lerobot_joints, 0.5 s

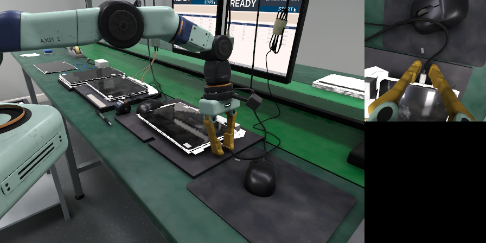R joints 59 74 40 -13 65 84, 242 -386 786, -15 -14 -98, -68 74 0, 18. Torso joints 667. Camera -237 -334 1090, 89 8 -45, 10 -100 1
{"j1.pos": 58.7, "j2.pos": 73.8, "j3.pos": 39.8, "j4.pos": -13.0, "j5.pos": 64.5, "j6.pos": 84.1, "grip.pos": 18, "t1.pos": 666.6}

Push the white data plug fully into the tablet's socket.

{"j1.pos": 58.7, "j2.pos": 74.6, "j3.pos": 39.3, "j4.pos": -13.0, "j5.pos": 64.2, "j6.pos": 84.2, "grip.pos": 0, "t1.pos": 666.6}
